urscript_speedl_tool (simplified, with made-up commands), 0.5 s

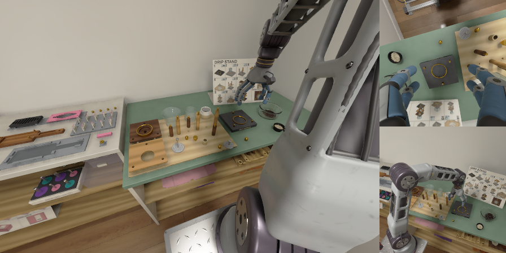R 285 309 519, 0 100 0, -100 0 -9, 102, tips 18 -59 147, 18 59 147, -18 59 147, -18 -59 147. Head -18 43. Camera 1313, 0 68 74, 100 0 0

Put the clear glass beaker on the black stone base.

speedl(in_tool([-0.091, 0.224, 0.018, -0.01, -0.01, 0.67]), a=5)
rq_move(86)
set_thumb([0.000, 0.010, 0.000])
set_index([0.000, -0.009, 0.000])
set_middle([0.000, -0.009, 0.000])
set_ring([0.000, 0.009, 0.000])
set_head([0.00, 0.00])
